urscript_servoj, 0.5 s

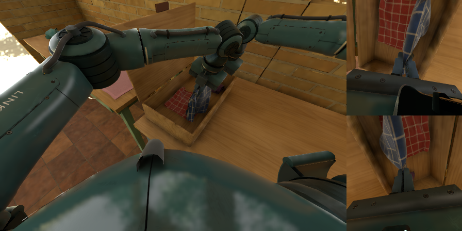R joints 108 53 -109 95 98 -67 -95, 540 -258 180, 26 17 -95, 66 68 30, 3. L joints 98 -19 -93 62 85 -92 36, 455 -161 183, 25 10 -96, -67 -70 -24, 9. Torso joints 373. Base. Head -8 52. Camera 104 -10 493, 61 -9 -79, -14 -99 0
servoj([1.8855, 0.9327, -1.9078, 1.6604, 1.7066, -1.1622, -1.6618]) # right
rq_move(248) # right
servoj([1.7167, -0.3270, -1.6289, 1.0816, 1.4808, -1.6013, 0.6222]) # left
rq_move(235) # left
set_torso([0.373])
set_base([0.000, 0.000, 0.0000])
set_head([-0.1399, 0.9084])

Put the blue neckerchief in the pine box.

servoj([1.7576, 0.8300, -1.8909, 1.5581, 1.6575, -0.9942, -1.6526]) # right
rq_move(245) # right
servoj([1.6601, -0.2839, -1.7259, 1.0768, 1.3868, -1.5561, 0.5935]) # left
rq_move(245) # left
